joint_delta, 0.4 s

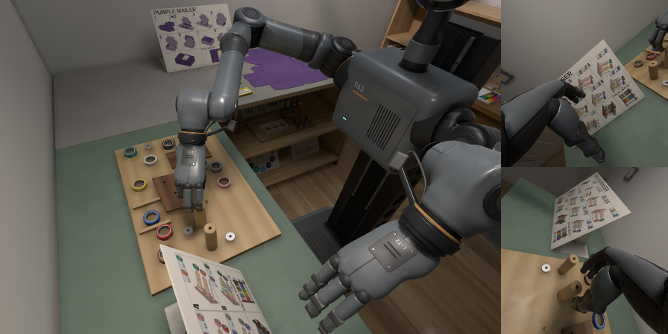R joints 94 56 -90 99 102 -41 0, 620 -24 139, 1 -1 -100, 50 87 -1, 50, tips 17 13 124, 27 80 124, 6 80 125, -13 41 67. L joints 19 73 10 131 70 -96 41, 499 323 269, 0 0 -100, -100 0 0, 96, tips 17 13 122, 29 -106 123, 6 -107 125, -18 -107 121. Torso joints 574. Base. Camera 707 388 660, -34 -62 -71, -90 44 5

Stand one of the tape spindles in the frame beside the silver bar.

R499493499495493505506501t500500500i500500500m500499500r500500500 L499499501500500501499500 B500500500
